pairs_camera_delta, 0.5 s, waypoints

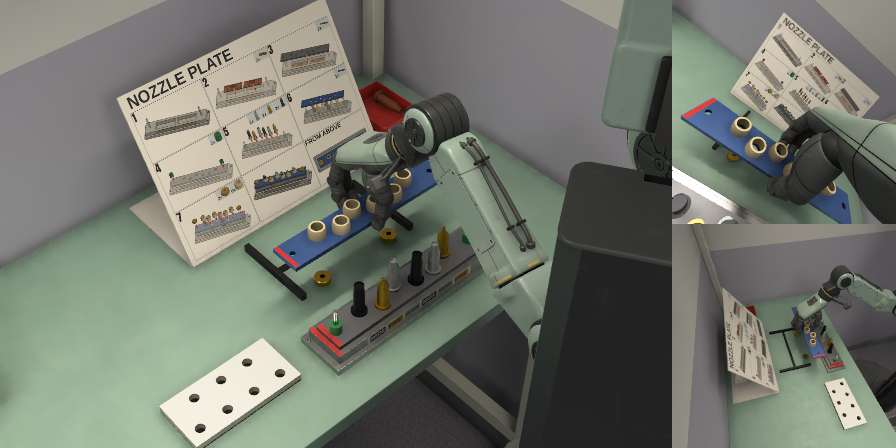R 41 -23 1603, 1 72 69, -66 -52 55, 47, tips 20 22 149, 31 88 150, 8 88 150, -13 52 68. Base. Camera 1235, -2 -71 -70

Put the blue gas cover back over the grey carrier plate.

position x=+60 y=+54 z=-47 rotation rx=-0.4 ry=+0.2 rz=-0.2 grip=-15 thumb thumb_x=+4 thumb_y=+40 thumb_z=-12 index index_x=-2 index_y=-21 index_z=-5 middle middle_x=-1 middle_y=-20 middle_z=-7 ring ring_x=+0 ring_y=+0 ring_z=+0 | base forward=+0 left=+0 turn_left=+0.0
